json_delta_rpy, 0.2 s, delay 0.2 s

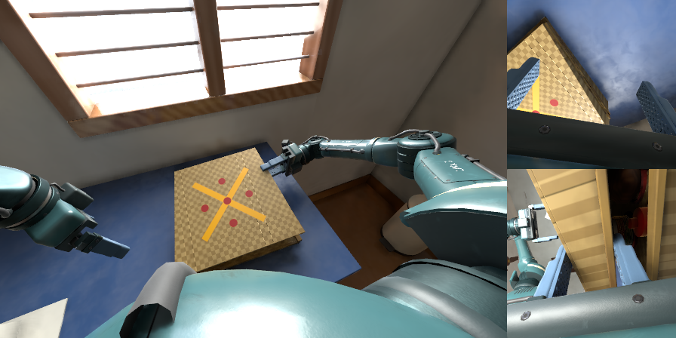R 480 -216 102, -8 99 -13, 17 -12 -98, 45. L 358 178 201, 10 -15 -98, 79 61 -1, 110. Base. Camera 105 -30 538, 65 -26 -71, -37 -93 0

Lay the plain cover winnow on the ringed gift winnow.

{"right": {"position": {"x": -0.5, "y": 0.3, "z": 0.3}, "grip": 0.71}}
